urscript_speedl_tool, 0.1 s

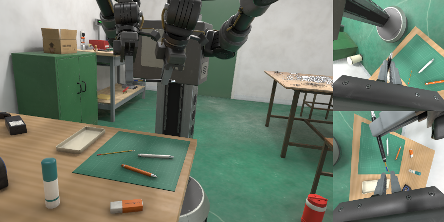R -103 123 707, 11 87 -48, 19 -49 -85, 13. L 1 120 721, -17 87 47, 18 49 -85, 8. Camera 321, 2 29 96, 100 -6 0

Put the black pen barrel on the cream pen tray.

speedl(in_tool([0.000, 0.000, 0.000, 0.00, 0.00, 0.00]), a=5) # right
rq_move(255) # right
speedl(in_tool([0.000, 0.000, 0.000, 0.00, 0.00, 0.00]), a=5) # left
rq_move(255) # left
